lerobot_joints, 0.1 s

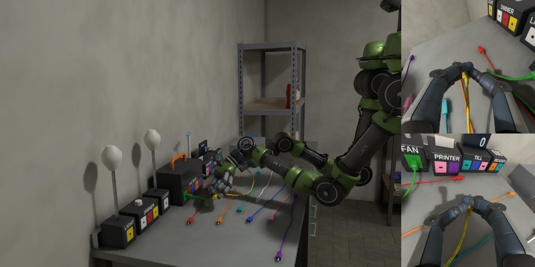R joints -17 2 119 -6 -67 98, 617 -172 67, 72 -52 -47, -38 -85 36, 0, tips 0 -7 143, 12 -2 143, -12 14 148. L joints -24 25 88 -44 -80 144, 653 180 69, 14 87 -47, 87 -34 -36, 0, tips 0 7 143, 12 1 143, -12 -14 148. Torso joints 565. Base. Camera 361 1286 526, 28 -94 -20, -96 -28 -4
{"right_j1.pos": -17.2, "right_j2.pos": 2.3, "right_j3.pos": 118.7, "right_j4.pos": -5.8, "right_j5.pos": -67.5, "right_j6.pos": 97.7, "right_grip.pos": 0, "right_thumb_x.pos": 0.0, "right_thumb_y.pos": -7.4, "right_thumb_z.pos": 143.1, "right_index_x.pos": 11.5, "right_index_y.pos": -1.6, "right_index_z.pos": 142.5, "right_middle_x.pos": -11.5, "right_middle_y.pos": 13.5, "right_middle_z.pos": 147.9, "left_j1.pos": -23.6, "left_j2.pos": 24.7, "left_j3.pos": 87.9, "left_j4.pos": -43.8, "left_j5.pos": -79.9, "left_j6.pos": 144.3, "left_grip.pos": 0, "left_thumb_x.pos": 0.0, "left_thumb_y.pos": 6.6, "left_thumb_z.pos": 143.2, "left_index_x.pos": 11.5, "left_index_y.pos": 0.6, "left_index_z.pos": 143.0, "left_middle_x.pos": -11.5, "left_middle_y.pos": -14.4, "left_middle_z.pos": 147.6, "t1.pos": 565.1, "forward.pos": 0.0, "left.pos": 0.0, "turn_left.pos": 0.0}

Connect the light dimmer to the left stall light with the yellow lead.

{"right_j1.pos": -17.3, "right_j2.pos": 2.3, "right_j3.pos": 118.8, "right_j4.pos": -6.0, "right_j5.pos": -67.6, "right_j6.pos": 97.8, "right_grip.pos": 0, "right_thumb_x.pos": 0.0, "right_thumb_y.pos": 3.5, "right_thumb_z.pos": 138.1, "right_index_x.pos": 11.5, "right_index_y.pos": -6.0, "right_index_z.pos": 140.0, "right_middle_x.pos": -11.5, "right_middle_y.pos": -8.5, "right_middle_z.pos": 138.0, "left_j1.pos": -23.6, "left_j2.pos": 24.6, "left_j3.pos": 88.1, "left_j4.pos": -43.7, "left_j5.pos": -80.0, "left_j6.pos": 144.2, "left_grip.pos": 0, "left_thumb_x.pos": 0.0, "left_thumb_y.pos": -5.2, "left_thumb_z.pos": 137.4, "left_index_x.pos": 11.5, "left_index_y.pos": 5.7, "left_index_z.pos": 140.3, "left_middle_x.pos": -11.5, "left_middle_y.pos": 8.1, "left_middle_z.pos": 137.1, "t1.pos": 565.1, "forward.pos": 13.3, "left.pos": 15.3, "turn_left.pos": 5.6}
